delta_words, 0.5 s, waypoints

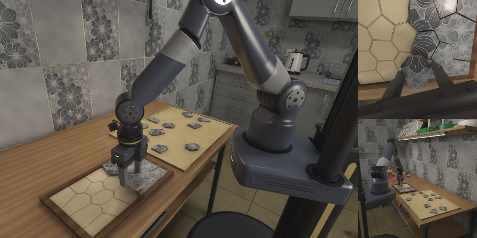R -110 418 482, 1 100 1, 40 -1 92, 59. Base. Camera 479, 3 41 91, 100 -8 0

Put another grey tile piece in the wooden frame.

R left 17 down 15 near 22 ccw 1 close 6 B500500500
